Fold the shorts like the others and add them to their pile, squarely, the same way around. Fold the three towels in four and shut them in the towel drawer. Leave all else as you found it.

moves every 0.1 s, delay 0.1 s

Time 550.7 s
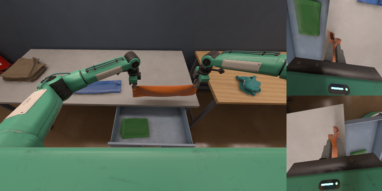C555 R589640372500600500501500400014e638551301 L485644371500600500499500600008e405593322 E500554

R499522496e494510508
R499532498e492515511
hold
hold
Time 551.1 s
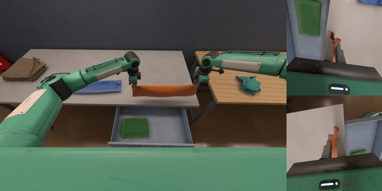C555 R589645372500600500501500400014e638552302 L485644372500600500499500600008e405593323 E500554

hold
hold
hold
hold
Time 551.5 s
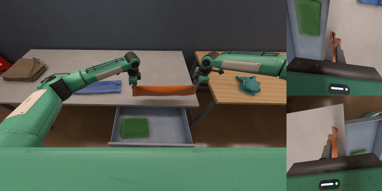C555 R589644372500600500501500400014e638552302 L485644372500600500499500600008e405593323 E500554

hold
hold
hold
hold
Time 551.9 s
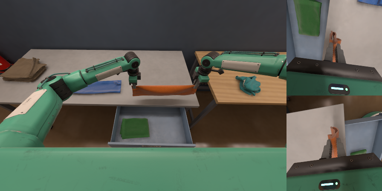C555 R589645372500600500501500400014e638552302 L485645371500600500499500600008e405593323 E500554

hold
hold
hold
R499499499
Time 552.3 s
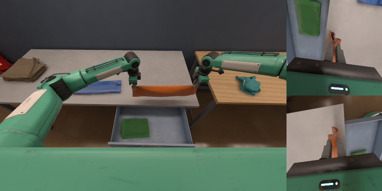C555 R589645372500600500501500400014e638552302 L485645371500600500499500600008e405593323 E500554

hold
hold
hold
hold
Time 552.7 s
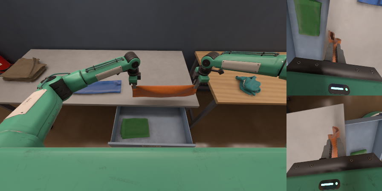C555 R589645372500600500501500400014e638552302 L485645371500600500499500600008e405593323 E500554

hold
hold
R501499499500500499490
R502498499
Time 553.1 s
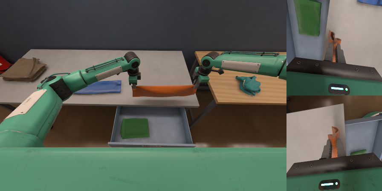C555 R590645372500600500501500400010e638552302 L485645371500600500499500600008e405593323 E500554

R501498499500501500495
R500498499500501500495
R500499499500500500495
hold
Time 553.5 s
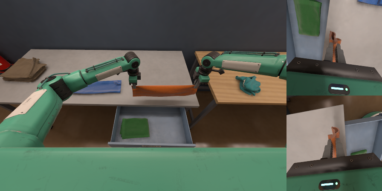C555 R590645372500600500500500400010e638552302 L485645371500600500499500600008e405593323 E500554

hold
hold
hold
hold
hold
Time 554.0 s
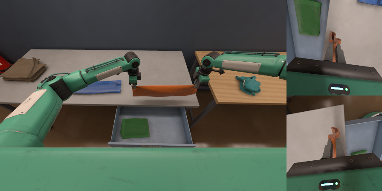C555 R590645372500600500500500400010e638552302 L485645371500600500499500600008e405593323 E500554

hold
hold
R499499488 L499500488
R499500477 L499501478
